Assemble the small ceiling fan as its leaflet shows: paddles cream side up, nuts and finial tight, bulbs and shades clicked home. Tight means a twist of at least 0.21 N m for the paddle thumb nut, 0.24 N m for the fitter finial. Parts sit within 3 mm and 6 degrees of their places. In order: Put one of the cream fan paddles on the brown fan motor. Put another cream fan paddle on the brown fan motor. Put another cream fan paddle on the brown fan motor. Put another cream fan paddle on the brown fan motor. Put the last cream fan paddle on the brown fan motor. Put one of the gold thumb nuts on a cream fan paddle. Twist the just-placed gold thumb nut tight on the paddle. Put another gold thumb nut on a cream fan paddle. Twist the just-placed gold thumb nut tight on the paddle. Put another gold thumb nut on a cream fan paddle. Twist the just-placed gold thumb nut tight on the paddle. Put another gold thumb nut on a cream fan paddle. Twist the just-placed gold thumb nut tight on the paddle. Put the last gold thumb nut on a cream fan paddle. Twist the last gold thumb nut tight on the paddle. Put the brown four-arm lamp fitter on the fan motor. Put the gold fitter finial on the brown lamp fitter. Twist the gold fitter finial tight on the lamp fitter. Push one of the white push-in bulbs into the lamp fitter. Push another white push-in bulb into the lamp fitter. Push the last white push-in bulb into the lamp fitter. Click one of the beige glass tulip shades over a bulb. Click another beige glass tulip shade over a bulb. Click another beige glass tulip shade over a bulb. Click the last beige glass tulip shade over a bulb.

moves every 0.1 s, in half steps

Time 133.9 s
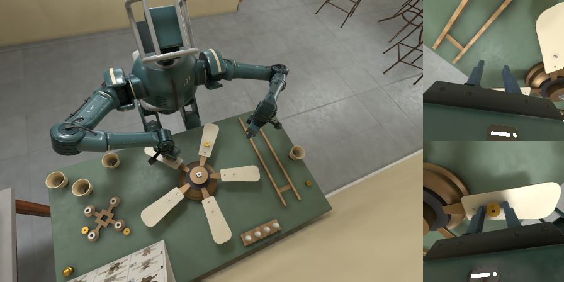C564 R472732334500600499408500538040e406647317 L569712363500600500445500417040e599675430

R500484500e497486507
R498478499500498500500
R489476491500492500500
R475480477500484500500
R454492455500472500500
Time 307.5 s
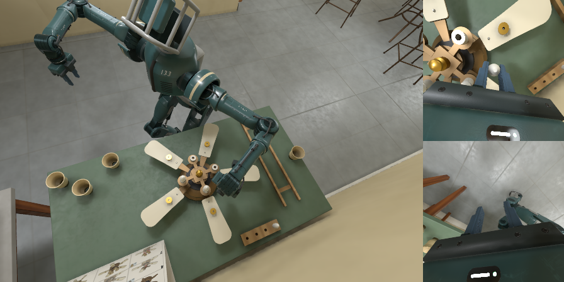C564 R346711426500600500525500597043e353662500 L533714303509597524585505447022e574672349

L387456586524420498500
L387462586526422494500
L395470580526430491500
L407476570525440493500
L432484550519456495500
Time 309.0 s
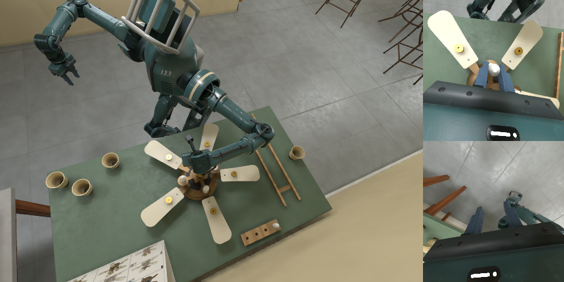C564 R346711426500600500525500597043e353662500 L500708333488586549597500523021e570674344

L500544503
L500532500
L500518500498500501500
hold
L500502500
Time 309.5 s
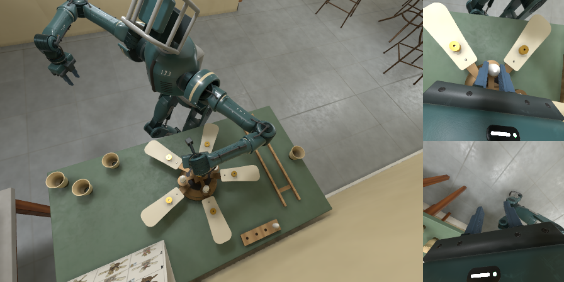C564 R346711426500600500525500597043e353662500 L500715334488586549597501523022e571674346

hold
hold
L500506500
L500514500
L500518500
L500520500
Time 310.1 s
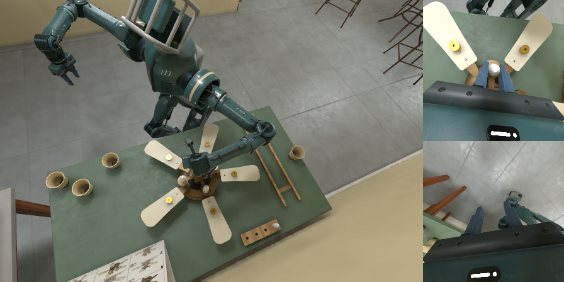C564 R346711426500600500525500597043e353662500 L500716334487586549597501523022e571674346

L502522499
L500522500
L500524500
L500522500
L500516500
L500510500
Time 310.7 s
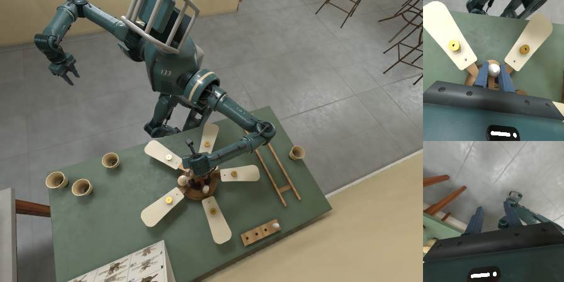C564 R346711426500600500525500597043e353663500 L500717334487586549597501523022e571674346

L500504500
L500498500
hold
hold
hold
L500498500500500500515
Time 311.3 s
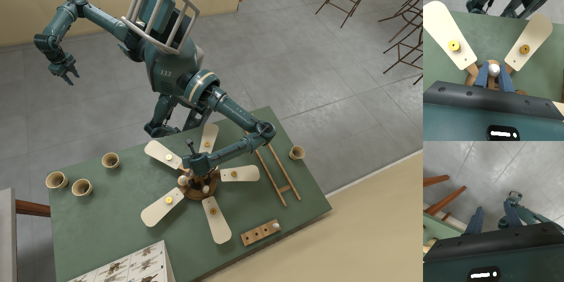C564 R346711426500600500525500597043e353663500 L500717334488586549597501523022e571674346

hold
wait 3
L500500500
hold
hold
L500494500
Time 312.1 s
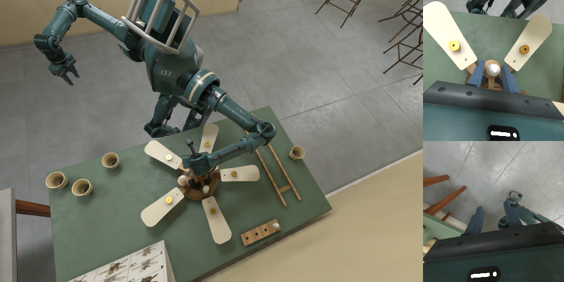C564 R346711426500600500525500597043e353662500 L500716334488586549597501523037e571674346

L500486500
L500472500
L502462499
L507456489498504501500
L510458481497510503500
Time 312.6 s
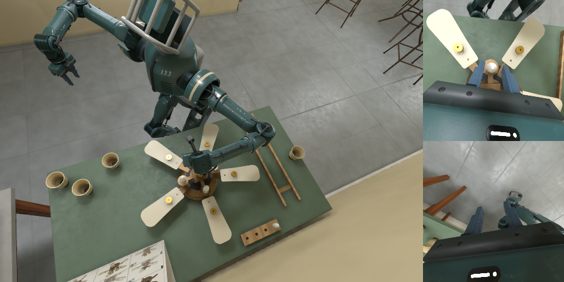C564 R346711426500600500525500597043e353662500 L501707332488587548598502521037e570674345

L507474484497508503500
hold
L502498499
Le498494501
L500500500499502498500
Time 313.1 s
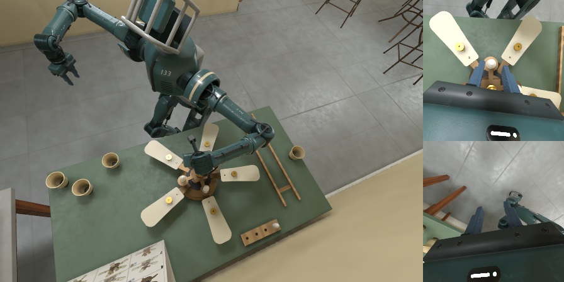C564 R346711426500600500525500597043e353662500 L501705331488587548598503519037e570674344

hold
Le498500501
Le500498503
Le500498503
Le498498501
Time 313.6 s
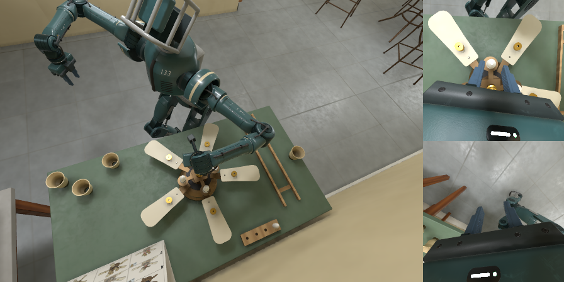C564 R346711426500600500525500597043e353662500 L501705331489588547598502518037e569674344

Le498498501
Re500502500 L499498498e503432516
Le501406520
L496496501e494386521
Le483378517
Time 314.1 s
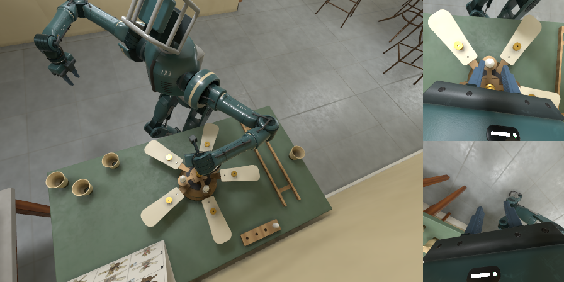C564 R346711426500600500525500597043e354662500 L502705331488587548598503520037e571665347

Le474382516
L493500501e471406516
L499500498501500502500e475428517
L500500500e470430517
L510496481497510503500e475452510
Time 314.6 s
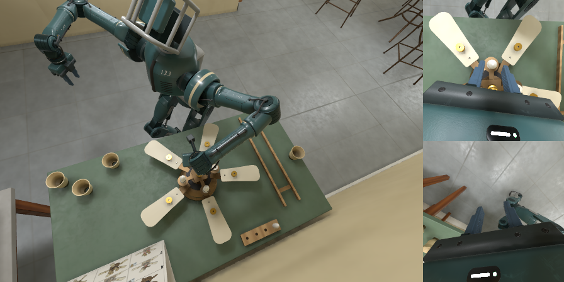C564 R346711426500600500525500597043e354662500 L501705330489587548598503518037e564641351

L527490447488526504500e486486496
L547488412484542508500e494514479
L560492390479554509500e494524471
L572498385478560508500e492526471
L581502388478564505500e491522476
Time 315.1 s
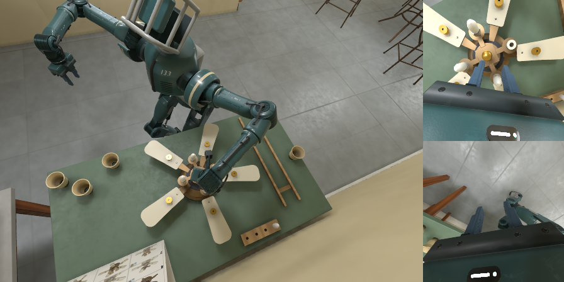C564 R346711426500600500525500597043e354662500 L516703305500594534596509474037e561642347

L594504397481564502500e493512485
L606504406483566501500e500512490
L614506412483566498500e506518495
L618508417486566496500e508524494
L618508420488566492500e504522492
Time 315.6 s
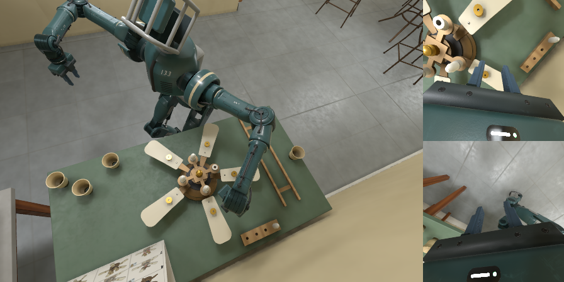C564 R346711426500600500525500597043e354662500 L544705281515598516564503423037e561647344

L617510423490566490500e502520490
L615520429491566489500e505526491
L616534439491566486500e516536497
L614554453495566484500e528550509
L614570466495566481500e534550513
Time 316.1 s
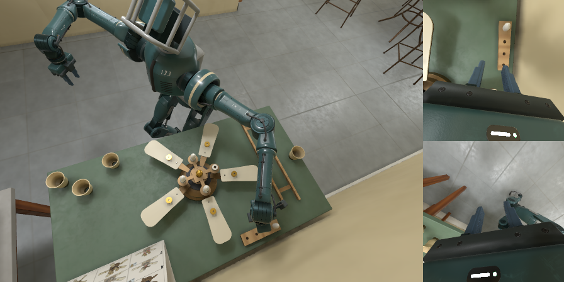C564 R346711426500600500525500597043e354662500 L574714266529596496510493401037e564656342

L611582474498564478500e528536519
L608586477498564476500
L600584480501560476500
L588574485502552477500
L570558487502540480500
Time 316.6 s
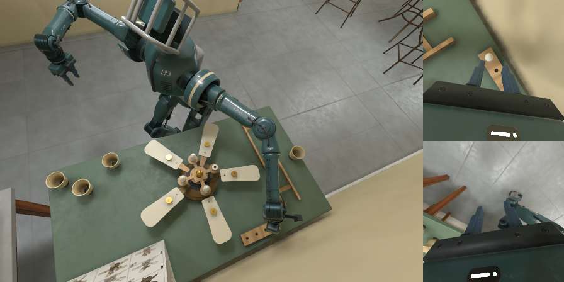C564 R346711426500600500525500597043e354662500 L600734261541589479458498409037e569664345

L546538491500528484500
L525522495499516493500
L510510497
hold
hold
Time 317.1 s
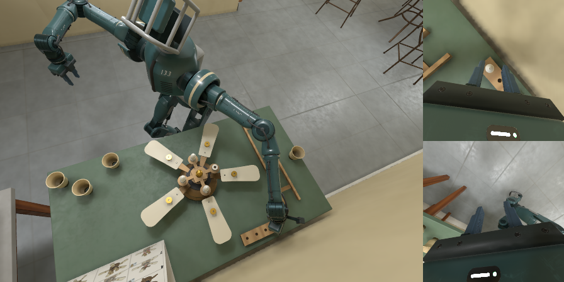C564 R346711426500600500525500597043e354662500 L604738260542587474449499414037e569667344

hold
L501508502
L501516502
L501532502
L501544502
L503550503500498500500
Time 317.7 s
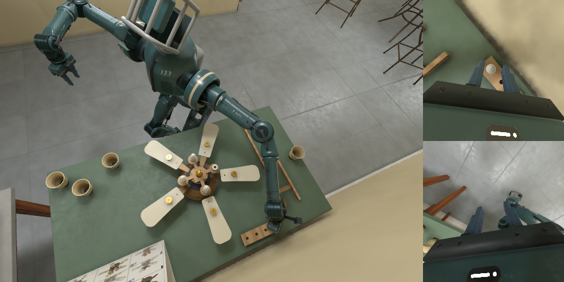C564 R346711426500600500525500597043e354662500 L604744260542587474449499414037e569670344

L503548503
L501538502
L500524500
L500510500
hold
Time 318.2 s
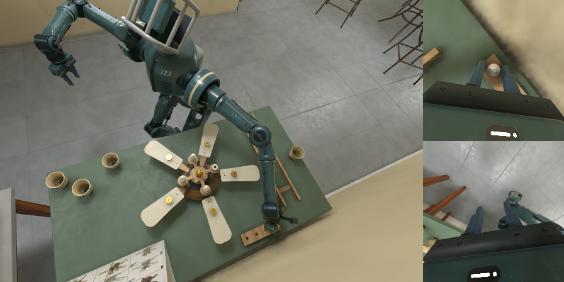C564 R346711426500600500525500597043e354662500 L605752260542587475450499414037e569675343

hold
L500500500500500500463
L500500500
hold
hold
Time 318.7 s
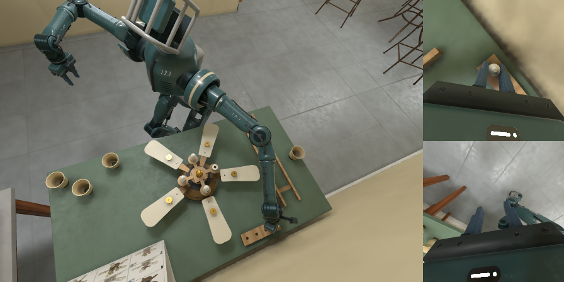C564 R346711426500600500525500597043e354662500 L605752260542587475450499414022e569675343

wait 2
L500496500
L500490500
L500480500
L500472500
L500468500
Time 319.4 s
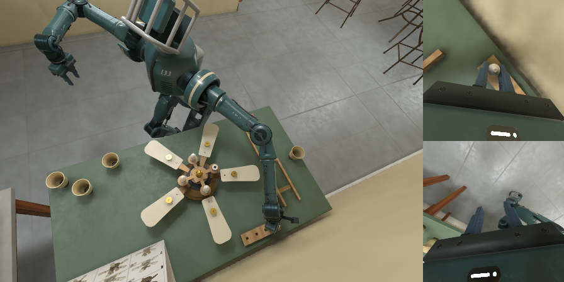C564 R346711426500600500525500597043e354662500 L605749260543587475450499414022e569673343

L500470500
L499478498
L499486498
hold
hold
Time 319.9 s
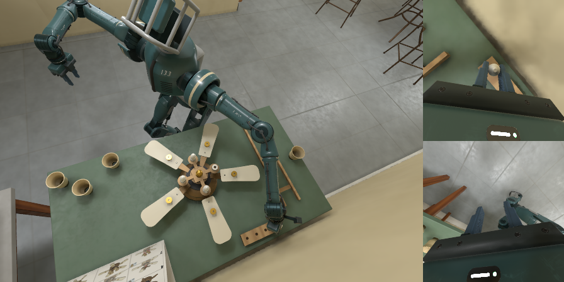C564 R346711426500600500525500597043e354662500 L605744260543587475450499414022e569670344

hold
B500500502
B500501508
B500501517
B500502528
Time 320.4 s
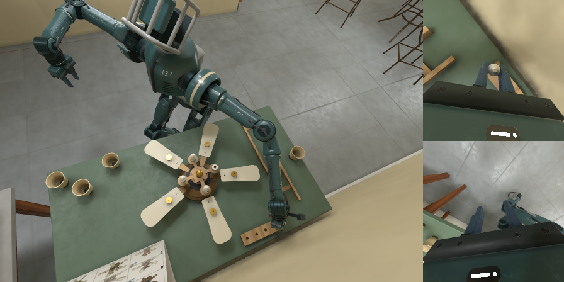C564 R347711421500600500522500598043e352662497 L611744264543587476453499412022e571670346

B500502537
B500503545
B500504553
B500504560
B500504566
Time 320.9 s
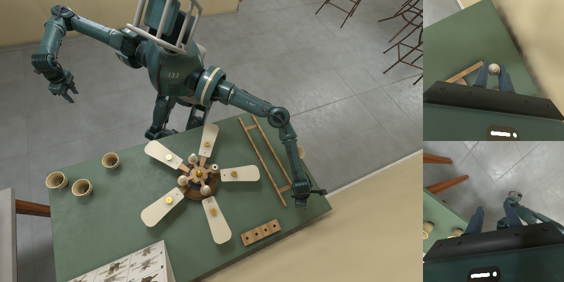C564 R354711397500600500503500600043e346662474 L643744292547587484470499405022e588670363

B500505571
B500505577
B500505581
B500506583
B500506585
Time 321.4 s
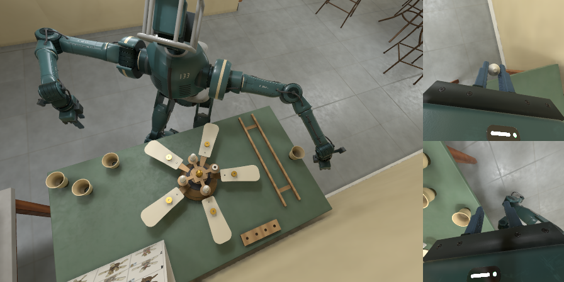C564 R374711363500600500474500597043e344662435 L681744345550587498498499400022e607670396

B499506584
B499505584
B500505582
B500505579
B500505575
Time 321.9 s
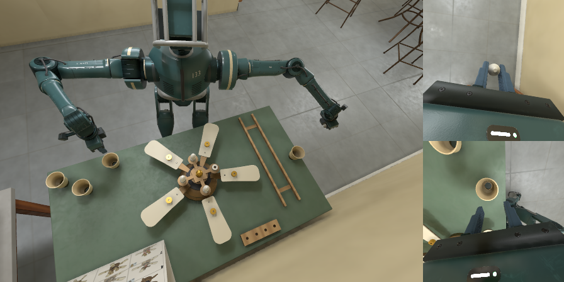C564 R404711335500600500447500585043e354662395 L702744408548587513528499404022e617670436

B500505569
B500505563
B500504557
B500503549
B500502541
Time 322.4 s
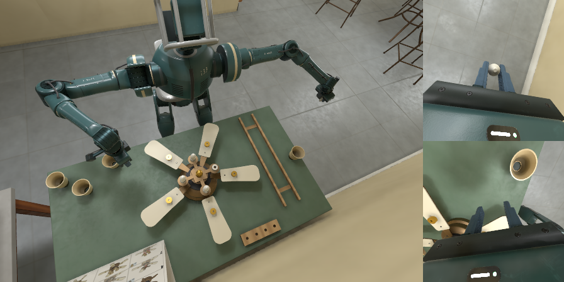C564 R430711321500600500430500572043e369662368 L706744456544587523547499412022e616670467

L500498500 B500502532
B500502523
B500501513
hold
hold
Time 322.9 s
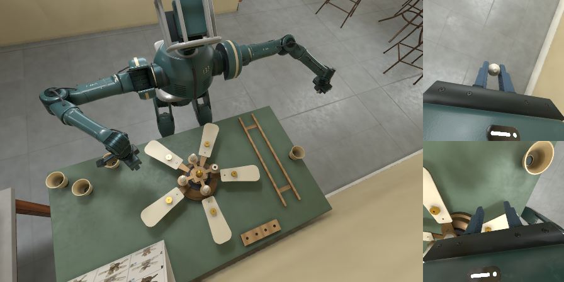C564 R437711319500600500426500568043e375662360 L705744469542587525553499415022e614670477

hold
hold
hold
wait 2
Le501506503
L499500502
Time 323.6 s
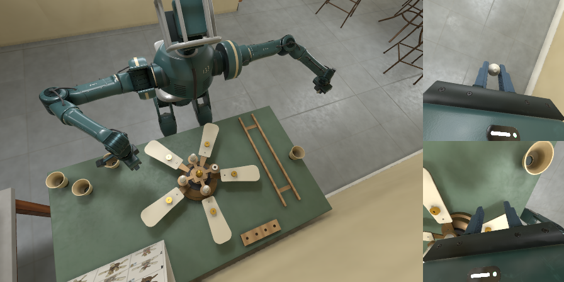C564 R437711318500600500426500568043e375662360 L705744469542587525553499415022e614670477

Le499512508
hold
L500502500e501516507
Le498508506
L500500500
